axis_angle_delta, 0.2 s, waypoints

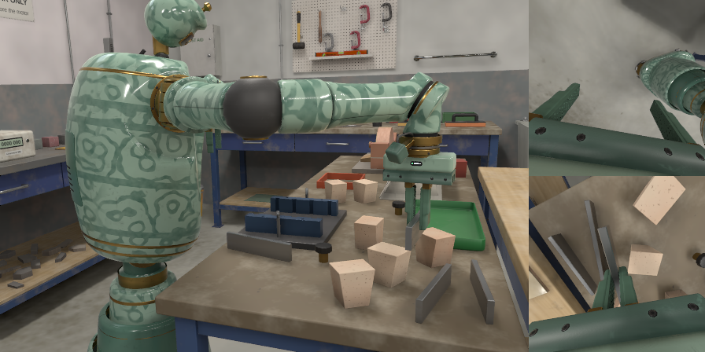R 391 -579 129, 0 0 -100, -60 80 0, 10. L 336 377 160, 0 -1 -100, -53 -85 0, 110. Base. Camera -157 -1169 368, 40 90 -19, 91 -41 -3

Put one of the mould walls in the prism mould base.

right position: 0.4 5.3 0.1; rotation: 0.15 -0.04 0.99 1.3; gripper: 0.0
left position: 0.0 0.0 0.0; rotation: -0.92 -0.35 -0.16 0.1
base: 0.0 0.0 0.0
